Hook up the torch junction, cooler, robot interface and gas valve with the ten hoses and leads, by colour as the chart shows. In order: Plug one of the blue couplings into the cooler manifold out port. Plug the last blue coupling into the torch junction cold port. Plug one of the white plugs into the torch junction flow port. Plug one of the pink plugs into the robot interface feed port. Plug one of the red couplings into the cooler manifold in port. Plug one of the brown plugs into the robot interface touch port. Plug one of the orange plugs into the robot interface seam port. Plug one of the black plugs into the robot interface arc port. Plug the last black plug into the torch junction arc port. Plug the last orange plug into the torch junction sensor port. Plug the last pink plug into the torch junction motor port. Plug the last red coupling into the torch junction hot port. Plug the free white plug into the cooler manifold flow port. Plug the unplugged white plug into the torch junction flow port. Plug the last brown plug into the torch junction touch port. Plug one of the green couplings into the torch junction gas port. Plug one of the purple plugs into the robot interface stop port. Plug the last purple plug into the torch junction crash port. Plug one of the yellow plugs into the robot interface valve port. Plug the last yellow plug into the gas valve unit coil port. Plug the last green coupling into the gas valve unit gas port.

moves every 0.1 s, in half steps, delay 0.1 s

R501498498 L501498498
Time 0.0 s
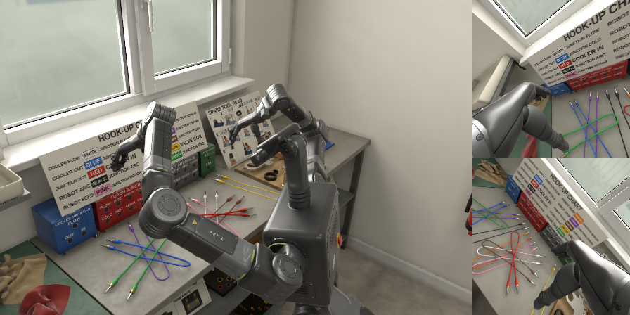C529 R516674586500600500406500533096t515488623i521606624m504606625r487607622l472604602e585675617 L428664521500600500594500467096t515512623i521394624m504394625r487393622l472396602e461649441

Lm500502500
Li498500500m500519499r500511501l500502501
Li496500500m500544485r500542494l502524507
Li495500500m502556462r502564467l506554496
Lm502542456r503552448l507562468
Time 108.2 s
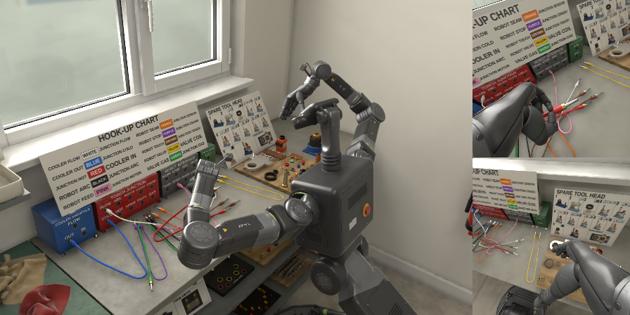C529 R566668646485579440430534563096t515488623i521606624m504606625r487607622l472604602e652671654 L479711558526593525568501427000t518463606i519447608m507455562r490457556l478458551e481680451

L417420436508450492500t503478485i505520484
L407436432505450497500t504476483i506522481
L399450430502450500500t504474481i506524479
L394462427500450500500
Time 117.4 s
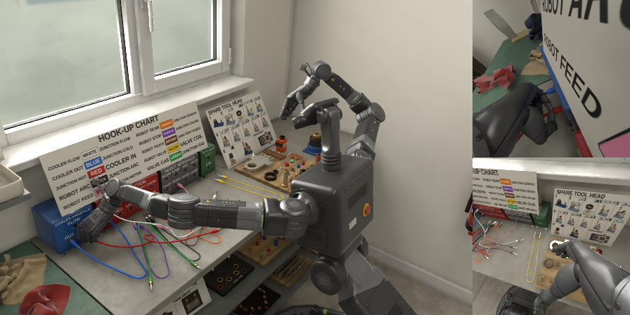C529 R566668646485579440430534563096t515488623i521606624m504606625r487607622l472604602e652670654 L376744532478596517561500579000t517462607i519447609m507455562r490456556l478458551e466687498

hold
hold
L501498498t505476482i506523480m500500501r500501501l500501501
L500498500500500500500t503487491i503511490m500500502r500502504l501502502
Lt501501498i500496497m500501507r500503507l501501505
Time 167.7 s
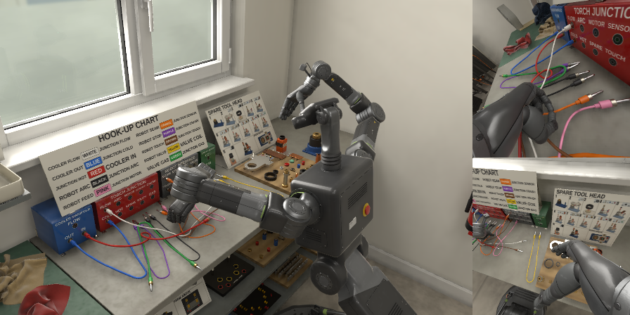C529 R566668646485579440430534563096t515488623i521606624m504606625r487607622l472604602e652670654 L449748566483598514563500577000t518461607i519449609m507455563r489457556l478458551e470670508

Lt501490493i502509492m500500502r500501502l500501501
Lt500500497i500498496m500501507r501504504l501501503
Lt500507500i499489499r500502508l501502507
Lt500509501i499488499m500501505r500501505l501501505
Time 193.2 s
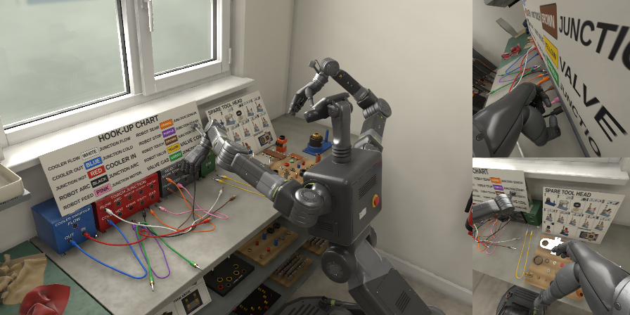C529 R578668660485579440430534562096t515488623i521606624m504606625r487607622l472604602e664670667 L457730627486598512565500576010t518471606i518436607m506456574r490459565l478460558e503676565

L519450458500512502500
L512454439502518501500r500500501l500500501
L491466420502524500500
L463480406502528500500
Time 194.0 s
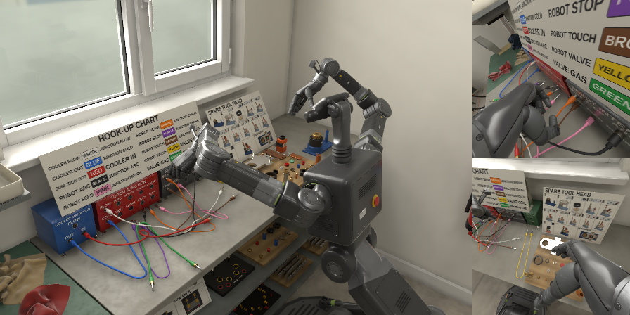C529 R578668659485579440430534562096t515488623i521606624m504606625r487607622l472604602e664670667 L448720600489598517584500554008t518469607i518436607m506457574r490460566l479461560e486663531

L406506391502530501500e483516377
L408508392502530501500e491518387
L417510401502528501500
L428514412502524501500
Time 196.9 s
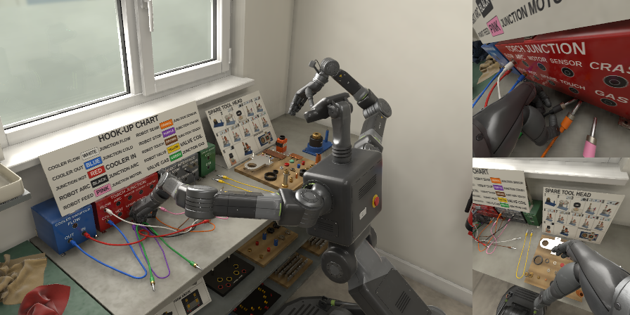C529 R578668659485579440430534563096t515488623i521606624m504606625r487607622l472604602e664670667 L416752572494597522597500524008t518469606i518436607m506457574r490460566l479461560e479681501

hold
Lt499501500
Lt500498500i500502500
L500496500t500496500i500505500
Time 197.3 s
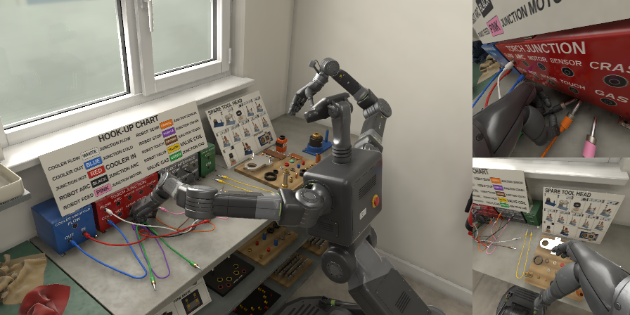C529 R578668659485579440430534563096t515488623i521606624m504606625r487607622l472604602e664670667 L416752572495597522597500524008t518469606i518436607m506457574r490460566l479461560e479681501

L500494500
L500494500i500505500
Lt500498500i501505500
Li501505500
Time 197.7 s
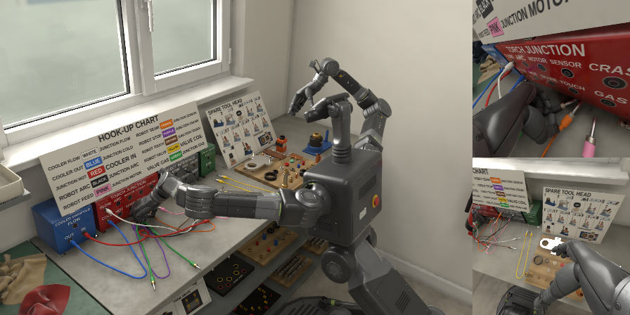C529 R577668659485579440430534563096t515488623i521606624m504606625r487607622l472604602e664670667 L416751572495597522597500524002t518466606i518441608m506457574r490460566l479461560e479681501

Lt500498500i501505500
Lt500502500i500501500
L501496498t500493496i501508496m500500498r500500498l500500499
L503496489t502485491i503514491m500500497r500500497l500500497
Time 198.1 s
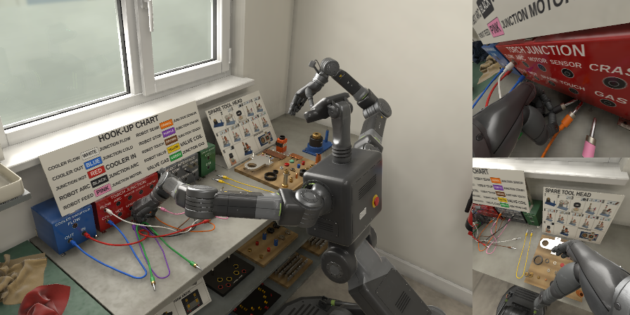C529 R578668659485579440430534563096t515488623i521606624m504606625r487607622l472604602e664670667 L416751572494597522597500524000t518466607i519445608m506457574r490460566l479461560e479681501

L507492478t502484491i503514491m500500497l501500497
L508484471t502487493i503512493m500500497r500500497
L509472471t501488494i502511494m500500497r500500497l501499498
L515452470m500500497l500500498
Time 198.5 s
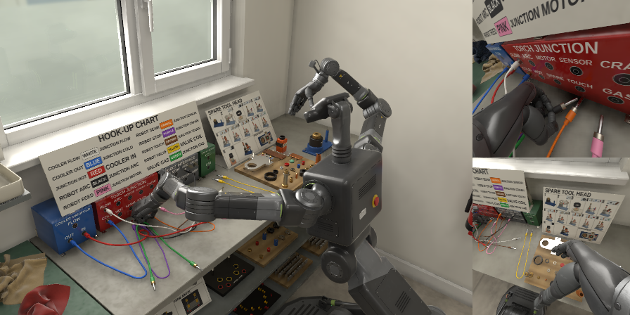C529 R578668659485579440430534563096t515488623i521606624m504606625r487607622l472604602e664670667 L417749569494597522597500524000t518463606i519447607m506456570r490460563l479461557e480680497

L521436468i502512493m500500497r500500497l500500498
L524436470t501487493i502512492m500500497r500500497l500500498
L521448474
L513470485t502486492i502513491m500500497r500499497l500499498
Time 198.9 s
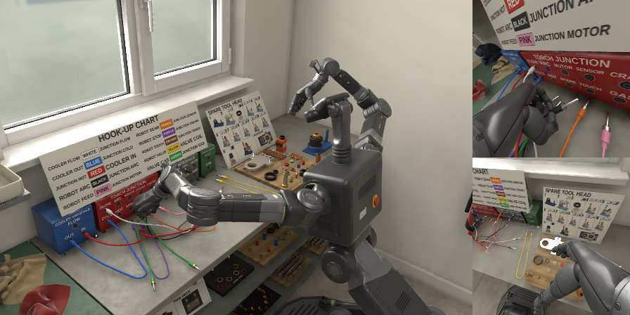C529 R578668659485579440430534563096t515488623i521606624m504606625r487607622l472604602e664670667 L421739563494597522597501524000t518463606i520447608m506456566r490460559l479460554e482677489

Lt501487493i502512492l500499498
Lt502487493m500499498
L500498500m500499498r499499499l500499499
Ll500499499
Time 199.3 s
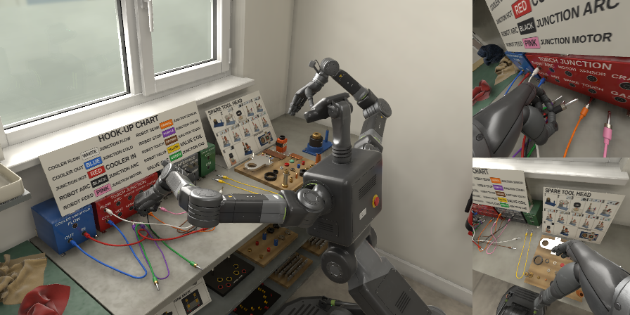C529 R577668659485579440430534563096t515488623i521606624m504606625r487607622l472604602e664670667 L422736562494597522597500524000t518463606i520447608m506456564r490459557l478459552e483676486

hold
Lr500498499
hold
hold
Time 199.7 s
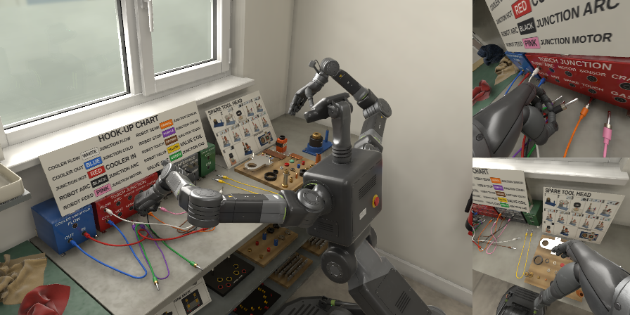C529 R577668659485579440430534563096t515488623i521606624m504606625r487607622l472604602e664670667 L422736562494597522597500524000t518463606i520447608m506455563r490457556l478458551e483676486

hold
hold
hold
hold
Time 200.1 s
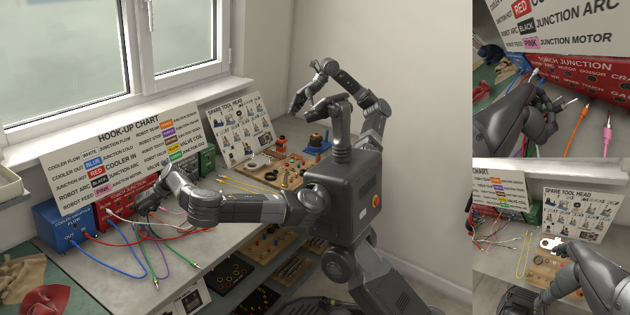C529 R577668659485579440430534563096t515488623i521606624m504606625r487607622l472604602e664670667 L422736562494597522597500524000t518463606i520447608m506455563r490457556l478458551e483676486

hold
hold
hold
hold
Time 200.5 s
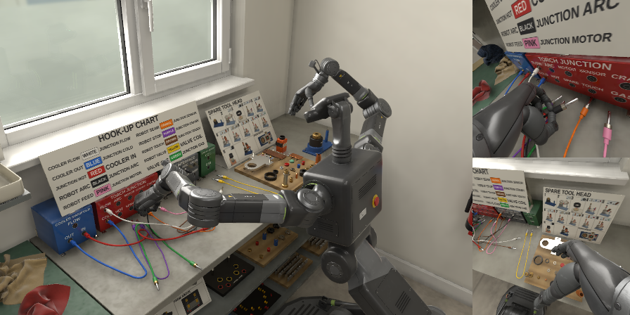C529 R577668659485579440430534563096t515488623i521606624m504606625r487607622l472604602e664670667 L422736562494597522597500524000t518463606i520447608m506455563r490457556l478458551e483676486

hold
hold
hold
hold
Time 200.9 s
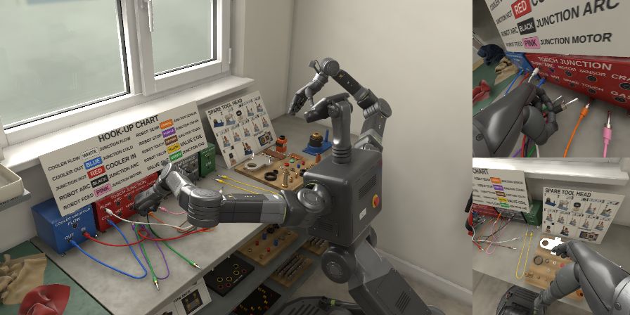C529 R577668659485579440430534563096t515488623i521606624m504606625r487607622l472604602e664670667 L422736562494597522597500524000t518463606i520447608m506455563r490457556l478458551e483676486

hold
hold
hold
hold
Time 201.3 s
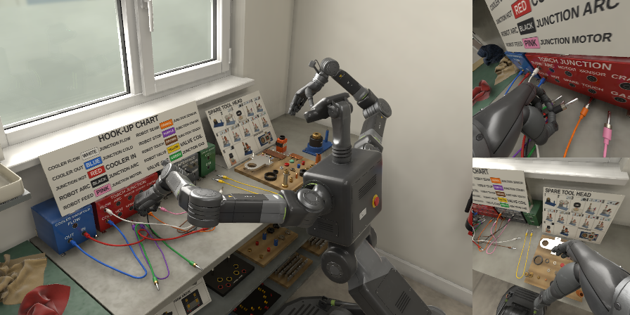C529 R577668659485579440430534563096t515488623i521606624m504606625r487607622l472604602e664670667 L422736562494597522597500524000t518463606i520447608m506455563r490457556l478458551e483676486

hold
hold
hold
hold
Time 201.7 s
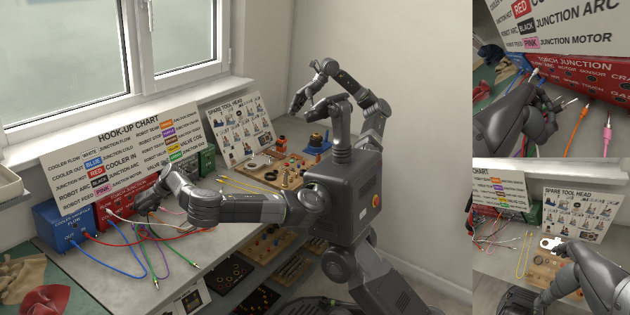C529 R577668659485579440430534563096t515488623i521606624m504606625r487607622l472604602e664670667 L422736562494597522597500524000t518463606i520447608m506455563r490457556l478458551e483676486

hold
hold
hold
L501492494500494500500
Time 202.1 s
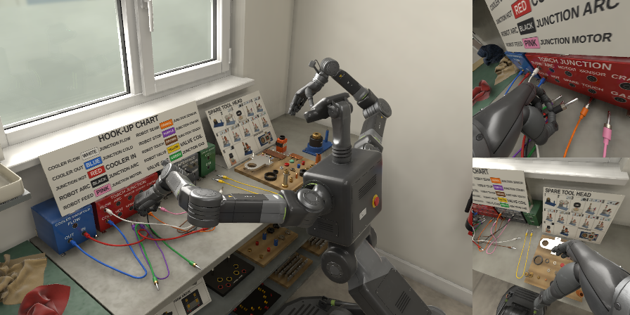C529 R577668659485579440430534563096t515488623i521606624m504606625r487607622l472604602e664670667 L422736562494597522597500524000t518463606i520447608m506455563r490457556l478458551e483676486

L500486490500486500500
L498474484498474499500
L496466476498462499500e497480521
L495460470498452499500e500474527
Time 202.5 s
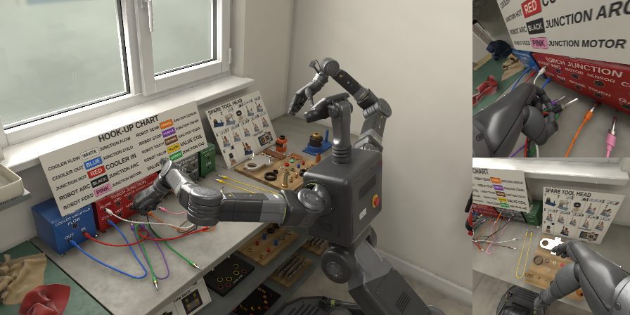C529 R577668659485579440430534563096t515488623i521606624m504606625r487607622l472604602e664670667 L421733560493598520594500535000t518463606i520447608m506455563r490457556l478458551e483675487

L490460467496446499500
L483472471495448497500t501486492i502514491
L472486476495454497500t502483490i503516489
L463508484497466497500
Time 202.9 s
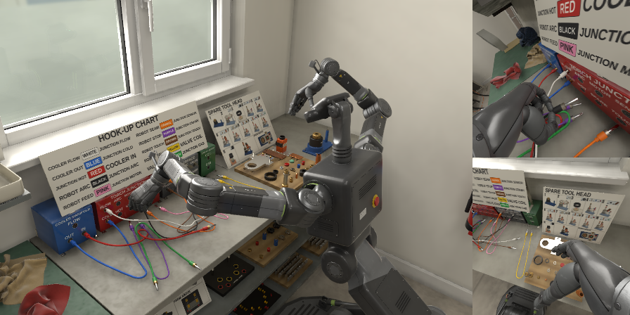C529 R578668659485579440430534563096t515488623i521606624m504606625r487607622l472604602e664670667 L418727554488598515576500565000t518463606i520447608m506455562r490457556l478458551e483671493

L461518491498476499500t501487493i502513492m500499500
L468520495498484500500
L479514499500490500500
L489506498
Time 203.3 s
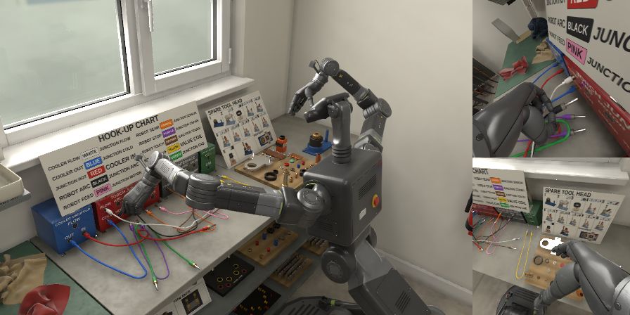C529 R577668659485579440430534563096t515488623i521606624m504606625r487607622l472604602e664670667 L411731552487598511565500576000t518463606i519447609m506455562r490457556l478458551e481672502

hold
L500498498
hold
hold
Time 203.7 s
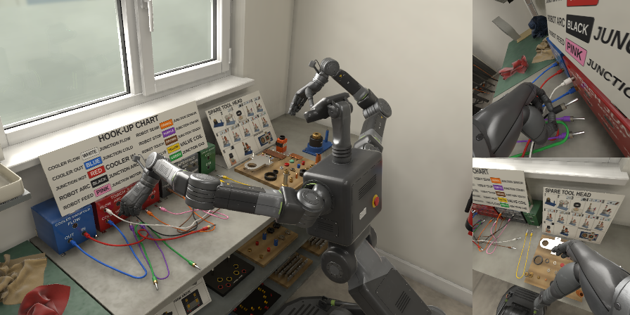C529 R578668659485579440430534563096t515488623i521606624m504606625r487607622l472604602e664670667 L410731552487598512564499577000t518463607i519447609m506454562r490457556l478458551e481673503

hold
hold
hold
hold
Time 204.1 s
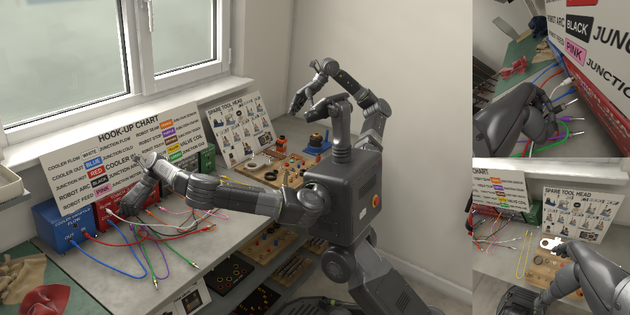C529 R578668659485579440430534563096t515488623i521606624m504606625r487607622l472604602e664670667 L410731552487598512564500576000t518463607i519447609m506454562r490457556l478458551e481673503

hold
hold
hold
hold
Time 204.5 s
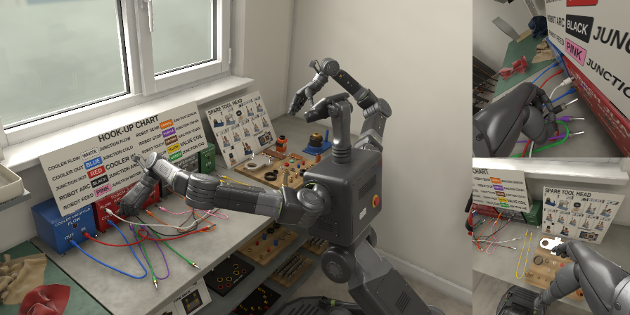C529 R577668659485579440430534563096t515488623i521606624m504606625r487607622l472604602e664670667 L410731552487598512564500576000t518463607i519447609m506454562r490457556l478458551e481673503

hold
hold
L497498503500498500500
L494500508500496500500
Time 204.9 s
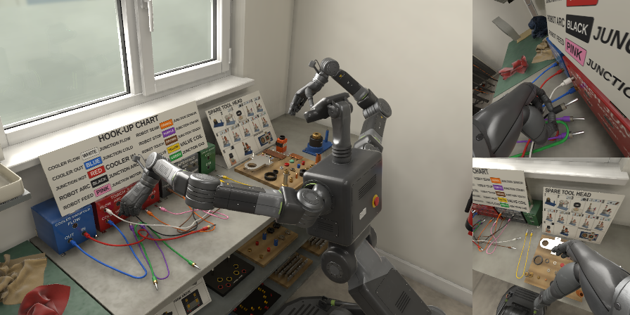C529 R577668659485579440430534563096t515488623i521606624m504606625r487607622l472604602e664670667 L410731552487598512564500577000t518463607i519447609m506454562r490457556l478458551e481673503

L489500513500496500500
L487498513500496500500
L486498512
L488498511
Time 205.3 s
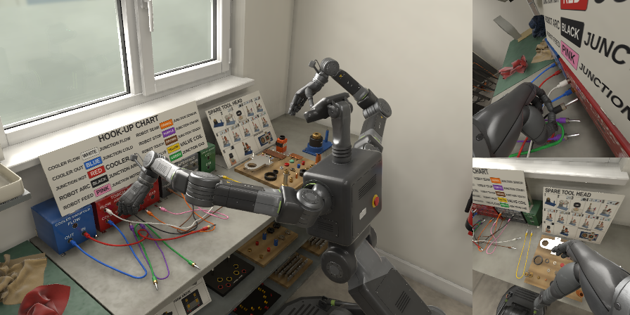C529 R577668659485579440430534563096t515488623i521606624m504606625r487607622l472604602e664670667 L408732555487599511562500578000t518463607i519447609m506454562r490457556l478458551e480674508

L490498509
L492498508
L493498506
L493498504
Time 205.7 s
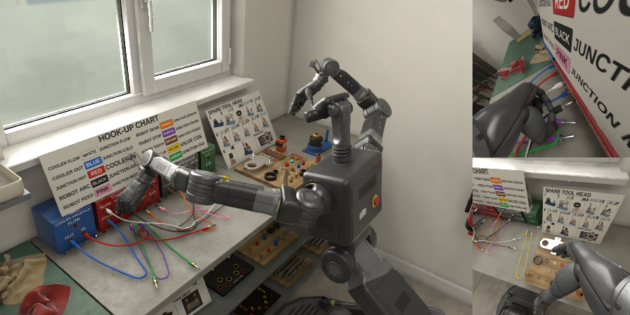C529 R578668659485579440430534563096t515488623i521606624m504606625r487607622l472604602e664670667 L405732557487599511562499578000t518463607i519447609m506454562r490457556l478458551e480675512

hold
hold
Lt503484490i503515489
Lt503481488i504518487
